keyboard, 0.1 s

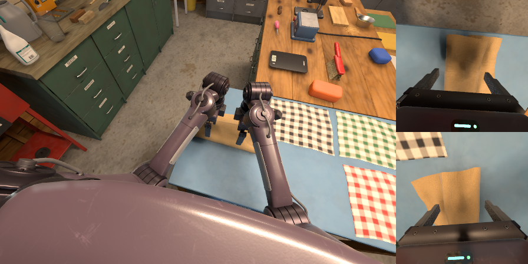R 177 564 348, 0 100 0, -28 0 -96, 110. L 56 565 387, 0 100 0, 28 0 96, 110. Base. Camera 1517, 0 86 52, 100 0 0

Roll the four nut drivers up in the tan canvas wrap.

R> f2 L> f2
